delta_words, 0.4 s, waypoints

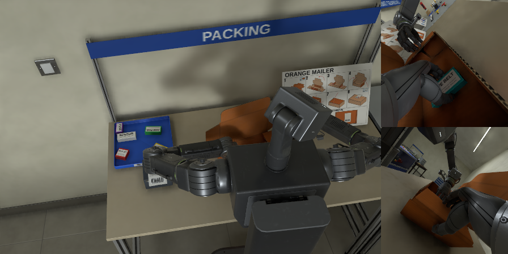R 341 1256 945, -51 84 -19, -79 -55 -29, 54, tips 13 6 104, 18 73 105, 3 73 105, -11 73 102, -23 74 92. L 183 1309 877, 0 100 1, -93 1 -37, 39, tips 12 -16 104, 17 -68 105, 3 -68 105, -11 -67 102, -23 -64 92. Base. Camera 1327, -4 76 65, 100 5 0

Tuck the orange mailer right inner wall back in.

R left 9 down 21 near 3 tipaway 5 tipright 13 close 14t500514499i500493500m500497500r500498500l500499500 L left 1 down 6 near 1 tipaway 0 close 15t501474492i500515498m501510498r500502500l500501500 B500500500
